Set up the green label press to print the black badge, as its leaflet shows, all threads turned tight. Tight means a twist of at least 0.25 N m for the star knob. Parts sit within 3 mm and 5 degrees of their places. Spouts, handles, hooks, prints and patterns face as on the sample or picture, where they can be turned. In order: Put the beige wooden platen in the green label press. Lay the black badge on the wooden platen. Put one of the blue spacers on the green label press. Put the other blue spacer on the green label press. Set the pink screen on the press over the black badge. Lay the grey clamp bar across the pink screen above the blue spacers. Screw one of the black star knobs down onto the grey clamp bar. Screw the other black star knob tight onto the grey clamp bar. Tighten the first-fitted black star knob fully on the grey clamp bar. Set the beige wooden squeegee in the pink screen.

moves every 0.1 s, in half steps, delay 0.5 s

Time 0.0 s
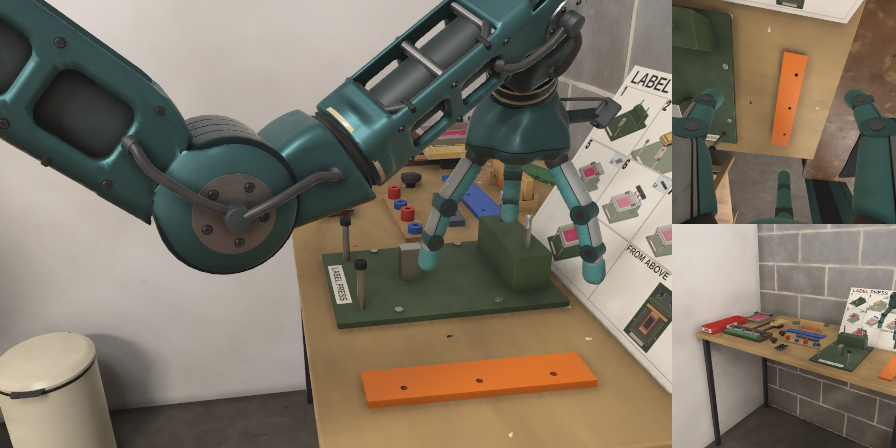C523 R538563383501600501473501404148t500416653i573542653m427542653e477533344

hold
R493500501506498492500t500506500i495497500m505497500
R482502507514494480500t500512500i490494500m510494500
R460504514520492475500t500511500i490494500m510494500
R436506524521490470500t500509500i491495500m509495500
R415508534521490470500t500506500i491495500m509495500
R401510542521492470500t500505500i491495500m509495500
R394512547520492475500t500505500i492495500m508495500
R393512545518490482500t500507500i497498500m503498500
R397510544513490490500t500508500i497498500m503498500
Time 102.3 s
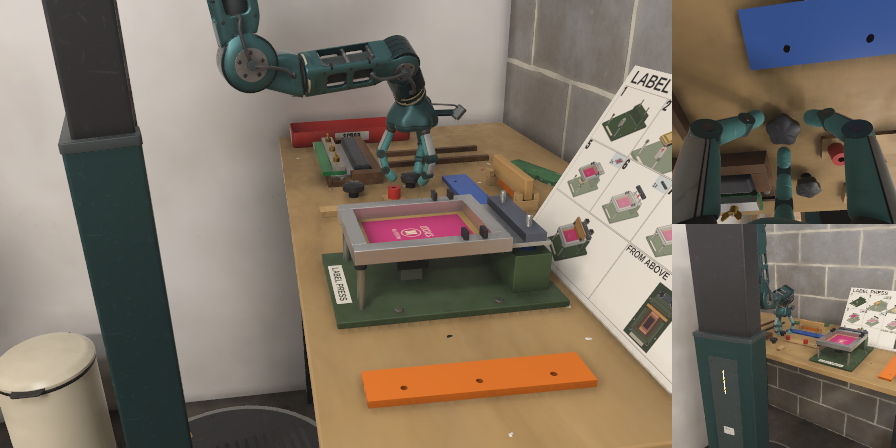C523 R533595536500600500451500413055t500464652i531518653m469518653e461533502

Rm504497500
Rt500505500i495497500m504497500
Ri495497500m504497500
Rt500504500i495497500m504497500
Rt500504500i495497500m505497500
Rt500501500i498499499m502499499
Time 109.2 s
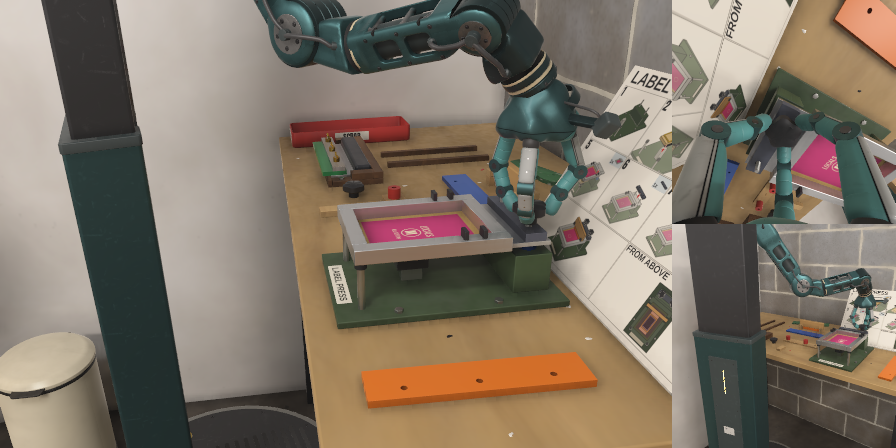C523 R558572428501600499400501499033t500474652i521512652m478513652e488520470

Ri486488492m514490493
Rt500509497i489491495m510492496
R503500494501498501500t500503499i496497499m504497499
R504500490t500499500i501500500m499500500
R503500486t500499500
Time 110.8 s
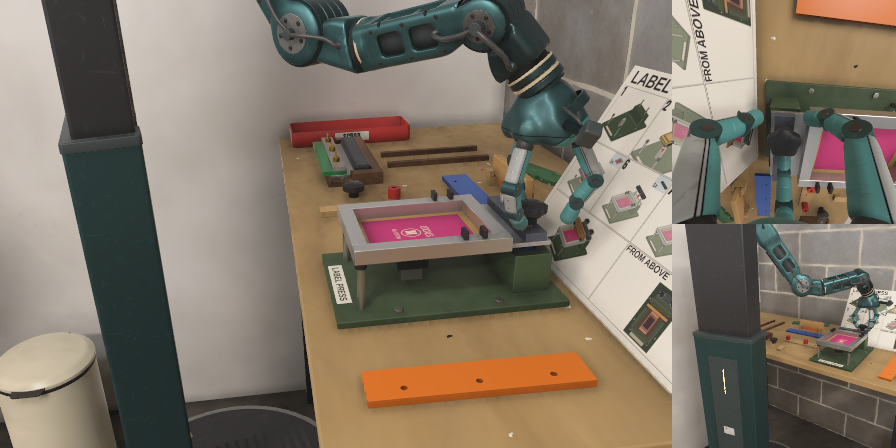C523 R559572424500600500406500533063t500461653i532519653m462522653e490519470

R524500476
R541500470
R542498463m505497501
R528498458m509495502
R501500456m510494502
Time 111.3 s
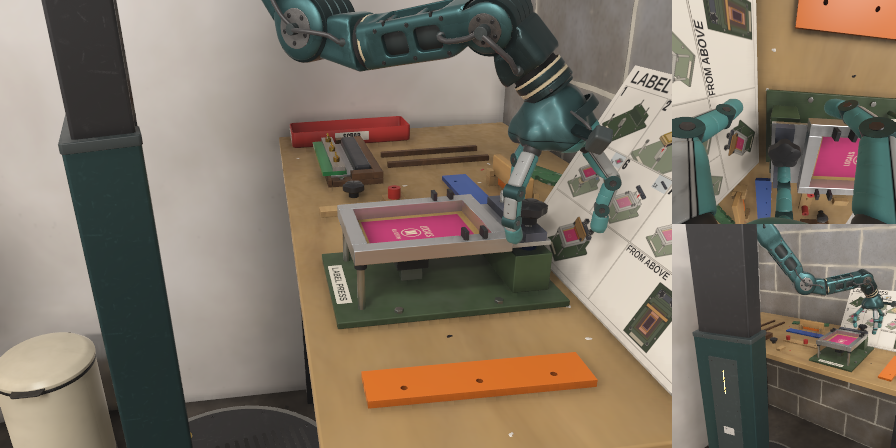C523 R560572420500600500406500533111t500438653i554531653m442534652e491517467

R477500463m509495501
R458500480
R446500497
R443504517m497502500
R453506533m494504500
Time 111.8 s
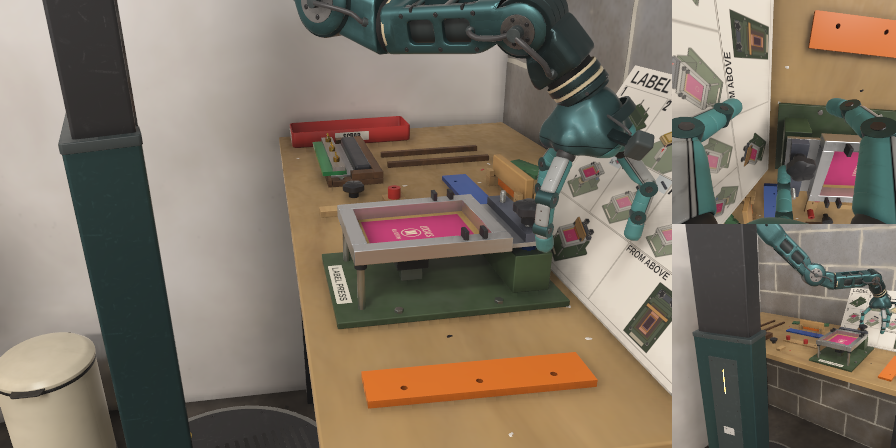C523 R567572413500600500406500533113t500437653i555532653m440534652e499508460

R475506542m491505500
R500506545m489506500
R525504540m489506499
R545502528m490506499
R562498511m494504499
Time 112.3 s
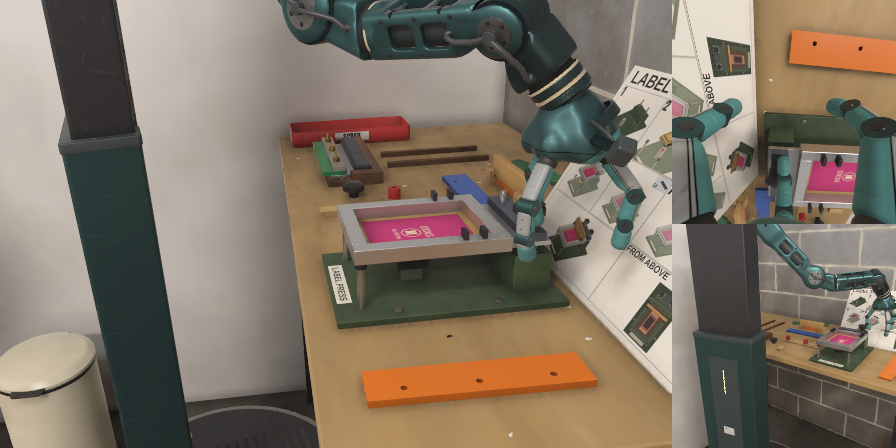C523 R558571408501600499406501534102t500437653i555532653m455526653e493512460

R562498489
R548498472m505497500
R524498462m508496501
R499498462m509495501
R476498467m507496501
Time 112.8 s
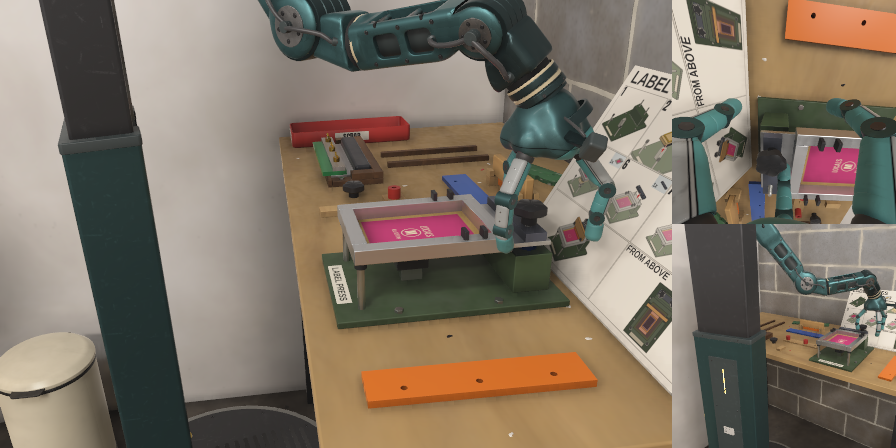C523 R559572417500600500405500532115t500437653i555532653m438536652e493514464

R458500480m506497501
R443504497m502499500
R442506518
R452506534m494504500
R473506544m491505500
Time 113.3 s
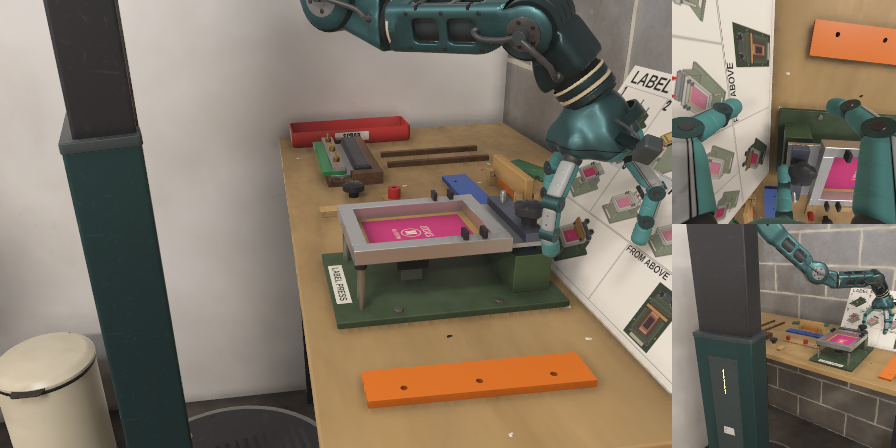C523 R567572410500600500406500533111t500437653i555532653m443533652e499506458

R499506547m489506500
R527504541m489506499
R545502528m491505499
R561498510m495503499
R559500489m502499500
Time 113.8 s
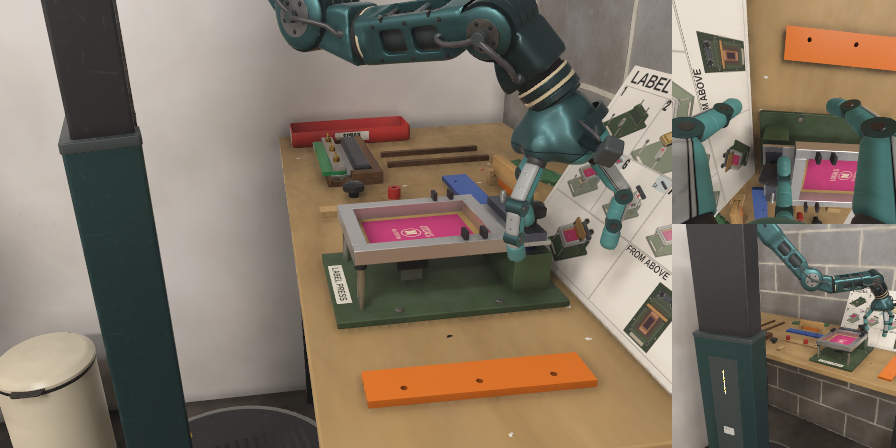C523 R556572409501600500406501534103t500437653i555532653m454527653e491514461

R547498473m506497501
R525498463m509495501
R499498462m509495501
R476500467m508496501
R458500480m506497501
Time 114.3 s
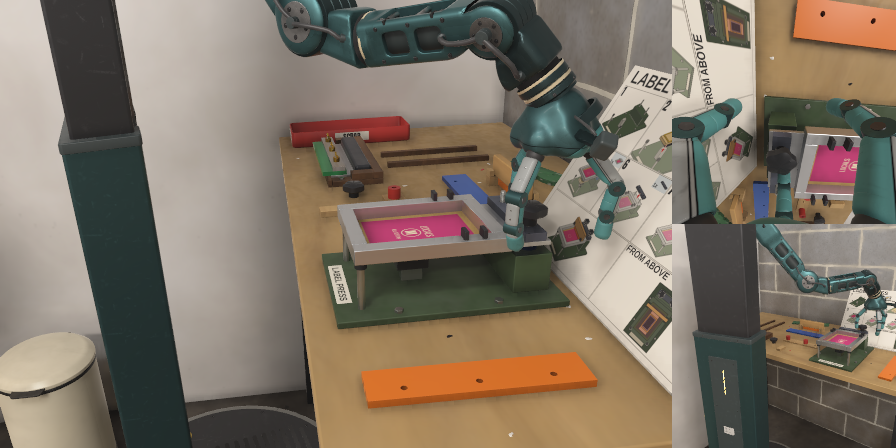C523 R561573417500600500405500532117t500437653i555532653m436537651e493514464

R443504497
R442506518
R452506534m494503500
R475506545m491505500
R499504547m489506499
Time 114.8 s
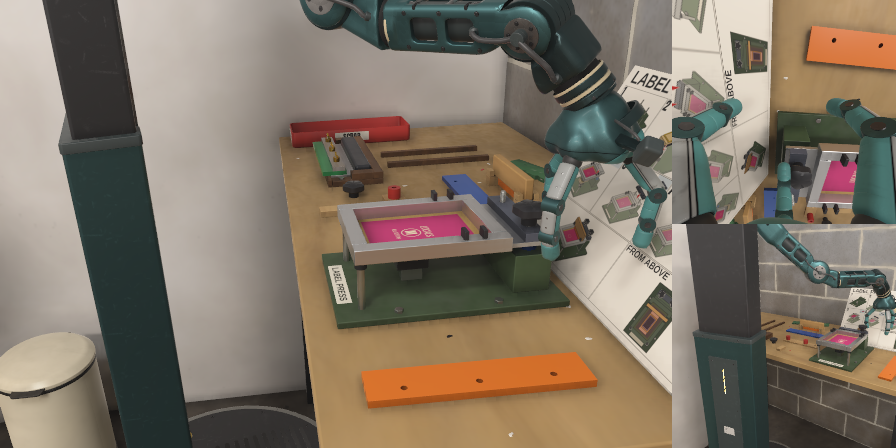C523 R566572409501600500406501534109t500437653i555532653m446531652e499506458

R524504541m489506499
R545502528m491505499
R562498511m494503499
R561498490m501499500
R547498473m506496501
